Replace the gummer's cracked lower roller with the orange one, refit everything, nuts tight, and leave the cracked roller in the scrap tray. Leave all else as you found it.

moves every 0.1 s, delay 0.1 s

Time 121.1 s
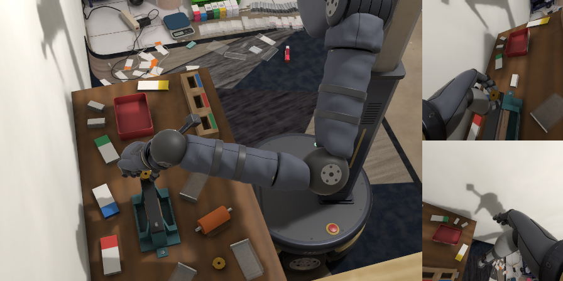C551 R451655499500600500400500499096t515488623i521606624m504606625r487607622l472604602e489625577 L459728409501600500586499449021t515471624i524436625m506435625r490460564l479460557e553692385

L500501500500444500500l501499498e506528530
L500501500499443500500r500500497l500500498
L500501500499443500500r500499497l500500498
L500501500499442499500
L500501500499442499500r500499497l500499498
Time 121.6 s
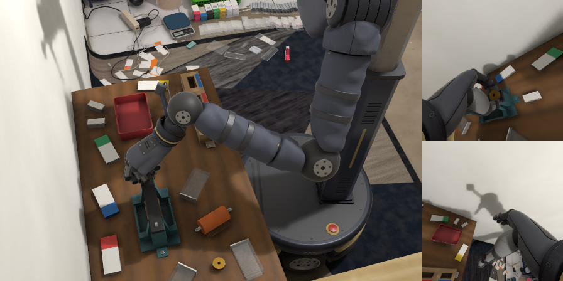C551 R450655499500600500400500499096t515488623i521606624m504606625r487607622l472604602e489625577 L459728409500600501586499550021t516471624i524436625m506436625r490460559l479460554e555708402

L500501500499443499500
L500500500499451499500t500490497m501505498r500499498l500499498
L500498500499462499500t499491498i499505499
L500497500499478500500t499490497r500499499
L501496500499492500500t500489497i498506498r500498499
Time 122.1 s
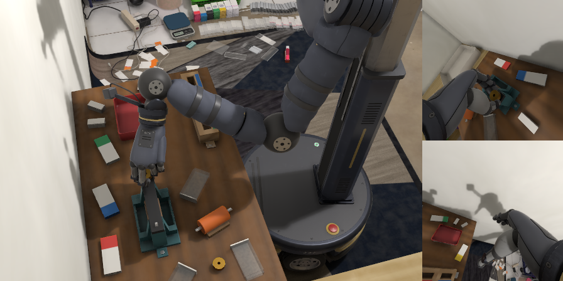C551 R450655499500600500400500499096t515488623i521606624m504606625r487607622l472604602e489625577 L458728409500600501515499599021t515472624i524436625m507435625r490459557l478458551e537712425

L501496500t501487497m499507498
hold
hold
Li499507498
hold
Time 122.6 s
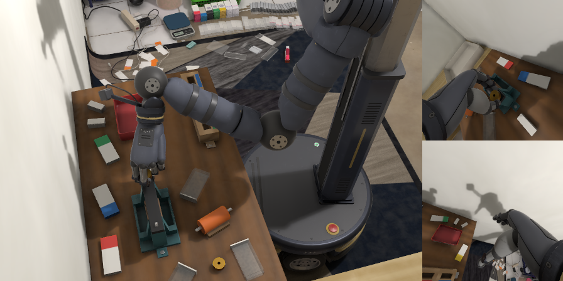C551 R450655499500600500400500499096t515488623i521606624m504606625r487607622l472604602e489625577 L458727409501600500512500599021t516472625i524436625m506436626r490457556l478458551e536711427

hold
L501500500500504500500t500493498i499504499m500504498
L501503500500511500500t500499500i500501500m500501500
L501503500500527501500t500501500i500499500m500499500e520501477
L501502500501543500500t500502500i500497500m500497500
L501502500501551500500t500503500i500496500m500496500
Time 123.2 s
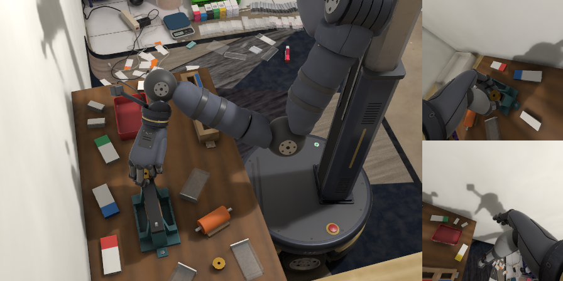C551 R450655499500600500400500499096t515488623i521606624m504606625r487607622l472604602e489625577 L458728409500600500540500592024t516473625i524434626m506435626r490457556l478458551e540712422

L500502500501552500500t499505500i500495500m500494500r500501501l500501501
L500502500500552501500t499503500i500497500m500496500r500501502l500500503
L500502501501552501500r500502506l500501504
L501501501501552500500r500501504l501503504
L501501500501552500500l501502504
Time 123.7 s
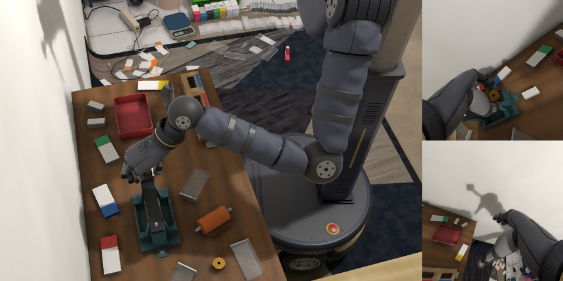C551 R451655499500600500400500499096t515488623i521606624m504606625r487607622l472604602e489625577 L458728409501600499598499518033t515477625i524430625m506429626r490459560l478459555e556706400

L500501499502552501500r500502503l501501504
L500501499502552501500t500499500r500502503
L500501499501552500500r500501503e476479486
L499500499501552500500l500500501
L499500500502552500500r500499501
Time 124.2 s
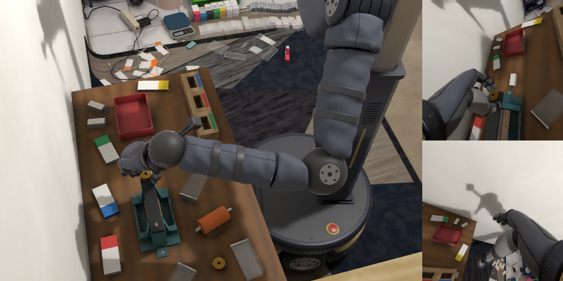C551 R451655499500600500400500499096t515488623i521606624m504606625r487607622l472604602e489625577 L459728409501600499562499422033t515477625i524430625m506429626r490461564l479461559e549691385

L500501500501550500500t500494500i500505500m500505500r500499502
L500501501501539501500m500506500
L500500500501524500500t500494500i500505500m500506500
L500500500500506500500t499499499i500506500m500506499
L500500501500489500500i500506500m500501499
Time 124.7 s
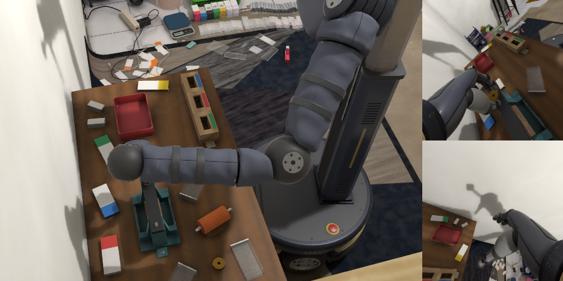C551 R450655499500600500400500499096t515488623i521606624m504606625r487607622l472604602e489625577 L459728409501600501510500400023t516473625i524435626m506435626r490460566l479461560e535686387

L500501500499468500500t499495499i500501500m500502499
L500501499499451500500t501488498i499501499m500504499r500500499l500500499
L500501499499444500500t502486497i499502498m500505498r500500497l501500497e544512493
L500501500500445500500t502486497i499506498m500507498
L500501500500446500500t501486496i499507498m500508497r500500497l501499497e528515506
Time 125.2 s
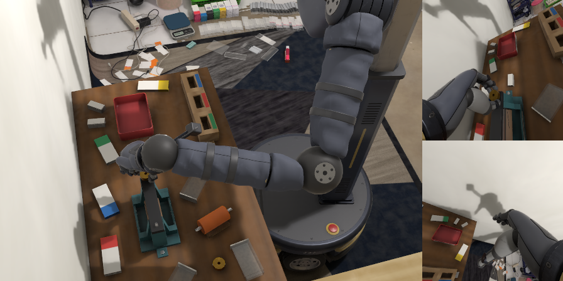C551 R451655499500600500400500499096t515488623i521606624m504606625r487607622l472604602e489625577 L459728409501600500581499441021t516471625i524435625m506435626r491460564l479461557e553692384

L500501501500447500500i499508498r500500497l501500497
L500501501500446500500l500500498e507526525
L500501500499444500500r500500497l500500498
L500501500499443500500
L499501500499442499500r499500497l500499498
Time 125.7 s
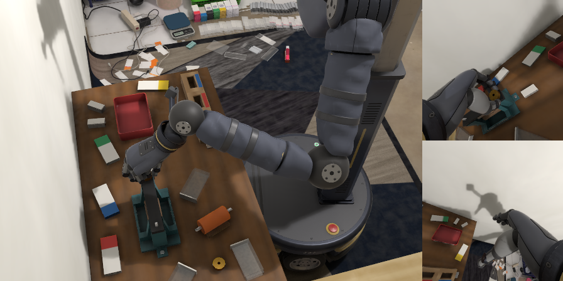C551 R451655499500600500400500499096t515488623i521606624m504606625r487607622l472604602e489625577 L459728409500600501596500529020t516471625i524436625m506435626r491460560l479461554e558703394

L499501500499442499500
L500501500499442499500
L500500500499450499500r500499498l500499499
L500499500499461499500
L500498500500476499500
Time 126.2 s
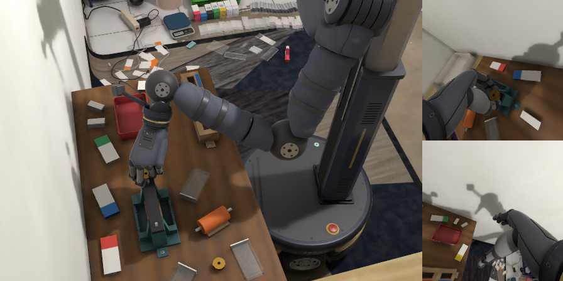C551 R450655499500600500400500499096t515488623i521606624m504606625r487607622l472604602e489625577 L458727409500600500521500598020t516472625i524436625m506436626r490459557l478459552e538711422

L500497500500490499500t500485496r500498499l500499499
hold
hold
L500500501
hold
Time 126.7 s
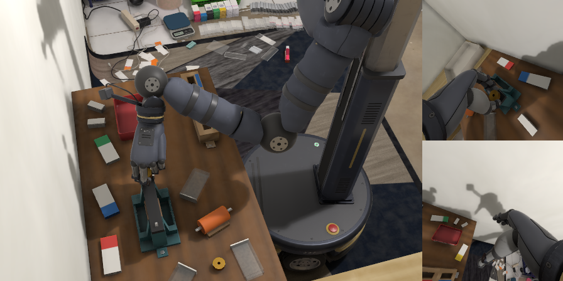C551 R450655499500600500400500499096t515488623i521606624m504606625r487607622l472604602e489625577 L459726409501600500512500599020t516471625i524436625m506436626r490457556l478458551e535711424

hold
L497492504500506500500
L493486509500513500500
L486495517500524500500e500496490
L480509524500535500500e506499488
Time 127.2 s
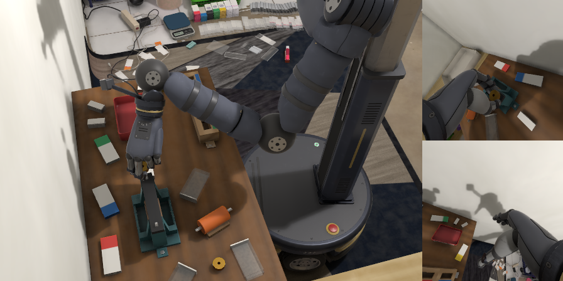C551 R450655499500600500400500499096t515488623i521606624m504606625r487607622l472604602e489625577 L456723412501600500526500597020t516471625i524436625m506436626r490457556l478458551e534710423

L478518527500539500500e509500488
L478523527500539501500e509499488
L480532525500535501500e509500489
L484542521501529501500e509501491
L489545514501519501500
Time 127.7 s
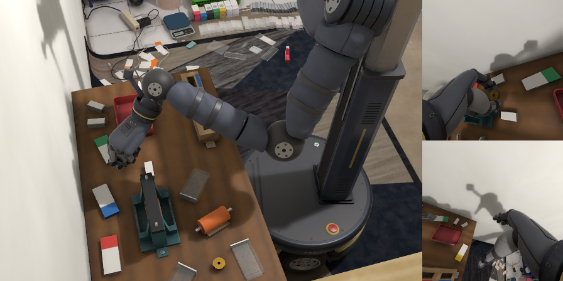C551 R451655499500600500400500499096t515488623i521606624m504606625r487607622l472604602e489625577 L445735425501600499581500559020t516471625i524436625m506436626r490457556l478458551e539710417

L494543507500510501500
L498532503500504500500
L500518501
L500507500
L501503500
